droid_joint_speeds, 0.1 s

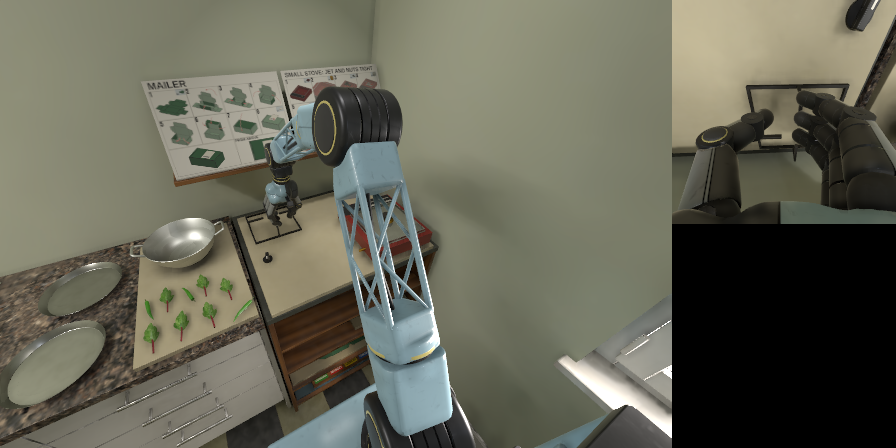R joints 10 35 13 87 -6 49 -84, 838 -9 115, 17 4 -98, 4 100 5, 27, tips 0 -26 175, 30 24 178, 0 24 178, -30 24 178. Torso joints 471. Camera 17 165 724, 70 -35 -63, -45 -89 0

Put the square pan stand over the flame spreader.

[-0.06, 0.19, 0.09, -0.22, 0.03, 0.10, -0.06, 0.82, 0.000, 0.000, 0.000, 0.000, 0.000, 0.000, 0.000, 0.000, 0.000, 0.000, 0.000, 0.000, 0.000]
